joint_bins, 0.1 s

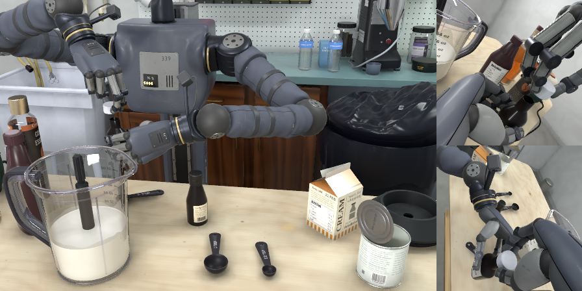R joints 107 21 -81 85 -81 71 -166, 538 37 212, -5 0 -100, 57 82 -3, 24, tips 15 28 124, 23 66 125, 6 68 125, -10 43 56, -22 41 51. L joints 61 46 -57 98 120 -41 31, 541 38 134, -37 -88 -30, -92 38 1, 27, tips 16 -20 124, 21 -62 126, 4 -62 125, -12 -61 121, -27 -56 109. Torso joints 643. Camera 1344 435 498, -89 -19 -41, -20 98 -2

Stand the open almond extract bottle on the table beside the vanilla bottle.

128 128 128 128 128 128 128 24 128 128 128 128 128 128 128 128 128 128 128 128 128 128 128 128 128 128 128 128 128 128 34 128 128 128 128 128 128 128 128 128 128 128 128 128 128 128 128
